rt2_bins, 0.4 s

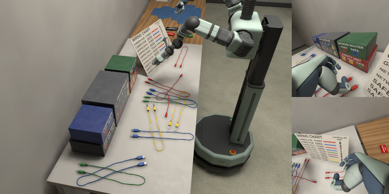R 476 -311 1147, -10 84 -53, 65 -34 -68, 14, tips 14 20 91, 14 58 92, 5 37 62, -8 34 56. L 582 108 954, 52 -22 -83, -40 -91 -1, 14, tips 14 -20 91, 14 -58 91, 6 -37 62, -8 -34 55. Base. Camera 320 1521 1867, 17 -74 -65, -98 -22 -1

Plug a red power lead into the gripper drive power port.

0 128 128 128 128 128 128 210 128 128 128 128 128 128 128 128 128 128 128 128 128 128 128 128 128 128 212 128 128 128 128 128 128 128 128 128 128 128 128 121 98 128
